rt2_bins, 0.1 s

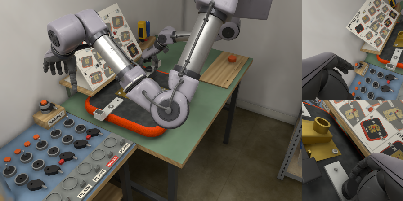R 419 -301 75, -1 -1 -100, 97 25 -1, 46, tips 15 16 124, 23 78 125, 5 77 125, -11 40 66, -27 38 59. L 474 325 404, 6 6 -100, -74 67 0, 96, tips 15 12 123, 26 -105 124, 5 -106 125, -16 -106 122, -40 -102 103. Base. Camera -11 948 893, 25 -74 -62, -95 -30 -3

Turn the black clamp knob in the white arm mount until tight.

0 128 128 128 129 128 170 132 128 128 128 128 128 128 128 128 128 128 128 128 128 128 128 128 128 128 128 128 128 0 128 128 128 128 128 128 128 128 128 128 128 128 128 128 128 128 128 128
